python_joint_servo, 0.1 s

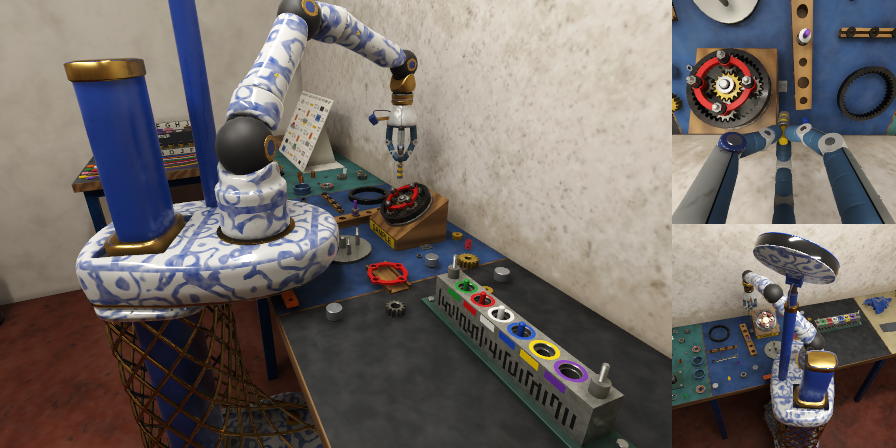R joints -71 43 -38 82 28 65 -52, 425 388 202, 0 0 -100, 18 98 0, 5, tips 0 -11 146, 8 5 146, -10 5 146. Torso joints 578. Base. Camera 219 -753 509, 1 91 -41, 100 -2 -4
arm.servo_j([-1.236, 0.753, -0.667, 1.434, 0.489, 1.126, -0.900])
arm.gripper.move(0.005)
arm.move_thumb(0.000, -0.011, 0.146)
arm.move_index(0.008, 0.005, 0.146)
arm.move_middle(-0.010, 0.005, 0.146)
torso.move(0.578)
base.move(0.000, 0.000, 0.000)

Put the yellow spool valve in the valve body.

arm.servo_j([-1.228, 0.711, -0.679, 1.460, 0.467, 1.141, -0.917])
arm.gripper.move(0.000)
arm.move_thumb(0.000, -0.001, 0.141)
arm.move_index(-0.004, -0.003, 0.138)
arm.move_middle(0.003, -0.002, 0.138)
